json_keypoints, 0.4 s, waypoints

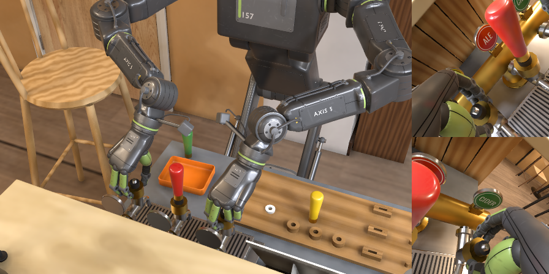R 627 -109 156, -1 -1 -100, 94 -33 0, 30, tips 16 24 124, 24 69 125, 6 69 125, -10 40 61, -21 40 55. L 626 110 156, -1 -1 -100, -95 32 0, 29, tips 14 -24 124, 24 -68 125, 7 -70 125, -10 -40 60, -21 -39 55. Base. Camera 1284 384 985, -69 -33 -65, -42 91 -2
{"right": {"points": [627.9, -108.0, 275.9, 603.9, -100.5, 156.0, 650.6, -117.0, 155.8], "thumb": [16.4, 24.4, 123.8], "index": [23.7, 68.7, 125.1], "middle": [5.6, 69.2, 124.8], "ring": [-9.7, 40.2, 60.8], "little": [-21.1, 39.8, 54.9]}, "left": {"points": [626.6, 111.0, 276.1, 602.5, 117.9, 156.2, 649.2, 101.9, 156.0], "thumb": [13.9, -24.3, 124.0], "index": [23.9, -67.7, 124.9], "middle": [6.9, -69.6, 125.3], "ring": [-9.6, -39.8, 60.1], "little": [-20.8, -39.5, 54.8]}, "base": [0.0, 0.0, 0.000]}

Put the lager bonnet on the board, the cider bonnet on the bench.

{"right": {"points": [627.9, -109.2, 275.9, 610.7, -115.3, 156.0, 644.4, -103.6, 155.8], "thumb": [17.3, 51.4, 114.8], "index": [22.0, 53.9, 121.0], "middle": [5.4, 55.5, 120.0], "ring": [-9.7, 40.7, 58.1], "little": [-21.2, 40.8, 52.2]}, "left": {"points": [626.9, 110.8, 276.4, 610.2, 104.3, 156.5, 643.1, 116.0, 156.3], "thumb": [18.2, -53.4, 114.3], "index": [21.8, -53.7, 120.7], "middle": [6.0, -53.1, 119.0], "ring": [-9.5, -40.9, 57.3], "little": [-20.7, -40.0, 52.1]}, "base": [0.1, 0.5, 0.000]}
